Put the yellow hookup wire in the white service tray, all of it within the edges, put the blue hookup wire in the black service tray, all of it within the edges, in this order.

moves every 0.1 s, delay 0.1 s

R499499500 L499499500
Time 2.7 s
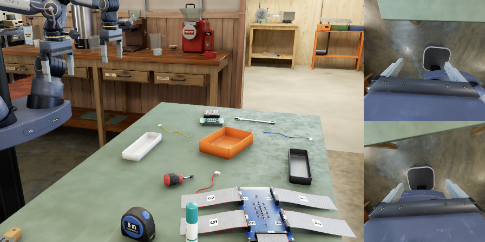C519 R393565548500600500464500407110e319491525 L424562627500600500464500407110e360492670

B502502500
B508508500
B515516500
B523524500
B530531500
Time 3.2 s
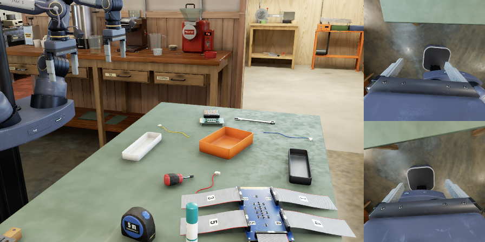C519 R398565550500600500464500407110e324491527 L430562629500600500464500407110e364492672

B536537500
B542542500
B545546500
B548549499
B548550499
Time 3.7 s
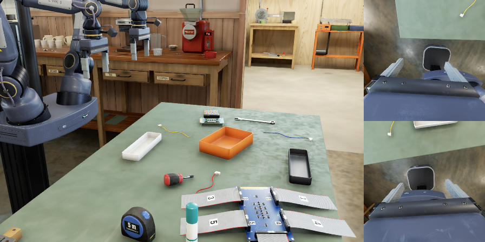C519 R428565564500600500464500407110e355491541 L460562643500600500464500407110e396492686

B548549500
B546547500
B544545500
R499500500 B539540500
B533534500
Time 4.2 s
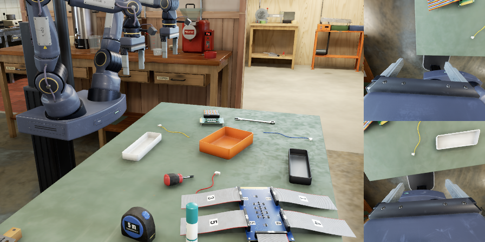C519 R457565577499600500464500407110e381491553 L489563656500600500464500407110e422492698

B527528500
B521521500
B512513500
hold
hold
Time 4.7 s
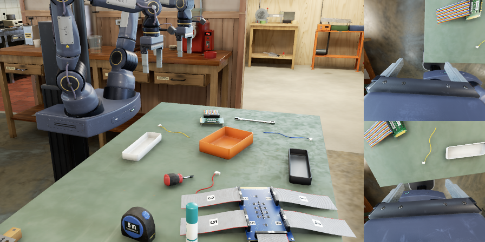C519 R472565584499600500464500407110e398491561 L503563663500600500464500407110e439492706

hold
hold
hold
hold
hold
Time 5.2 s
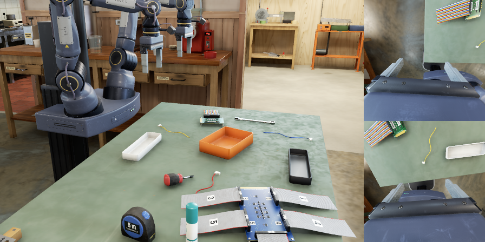C519 R471565584500600500464500407110e398491561 L503562662500600500464500407110e439492706

R500506498500502500460
R503515496500504500460
R506526493500506500460
R508534490500508500500
R510542487500510499460
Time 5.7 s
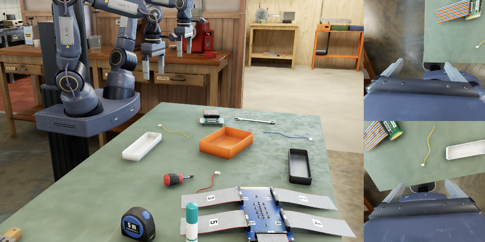C519 R474575581499600500456500410093e403491561 L503562662500600500464500407110e439492706

R512548486500512499460
R512550486500513500460
R513551485500513500465
R513550485500512499500
R513550484500513499500
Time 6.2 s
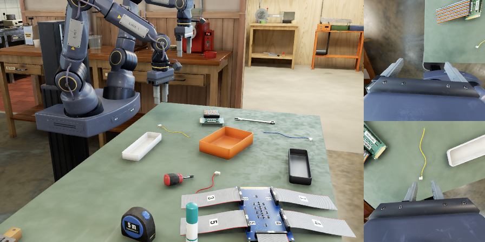C519 R481602573499600500437500422030e420496561 L503562662500600500464500407110e439492706

R512542486500511499500
R511537487500509499500
R508526490500507499500
R505517493500505499500
R502508497
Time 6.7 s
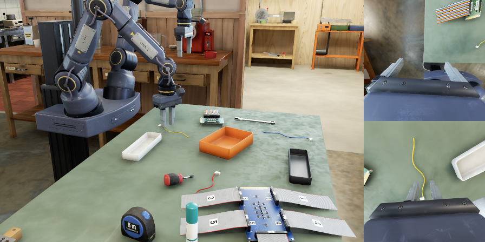C519 R486619568500600501426500433030e432503560 L503562662500600500464500407110e439492706

R501504498
hold
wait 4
R498499501
hold
hold
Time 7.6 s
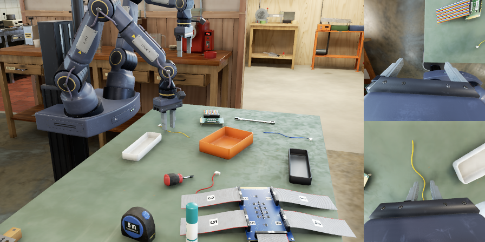C519 R486620567500600501425501433030e434504560 L503562662500600500464500407110e439492706

hold
R499500500500500500483
R498502501
R497503501500501500500
R497504501
R498504501
